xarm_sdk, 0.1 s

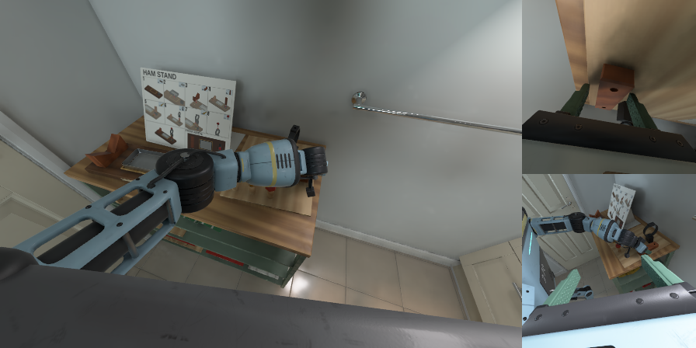R 329 -319 370, 36 82 -45, 90 -43 -6, 110. L 641 -112 30, 61 -9 -79, 14 99 0, 68. Base. Camera 181 8 528, 64 7 -77, 11 -99 0
right.set_servo_cartesian([328.5, -319.1, 369.9, -172.1, -63.2, 57.5])
right.set_gripper_position(850)
left.set_servo_cartesian([641.3, -112.4, 29.8, -180.0, 38.0, 171.7])
left.set_gripper_position(523)
base.move(0.0, 0.0, 0.0)

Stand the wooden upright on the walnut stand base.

right.set_servo_cartesian([328.5, -319.0, 370.0, -172.1, -63.2, 57.5])
left.set_servo_cartesian([643.4, -113.0, 27.6, -179.9, 38.1, 171.7])
base.move(0.0, 0.2, 0.0)
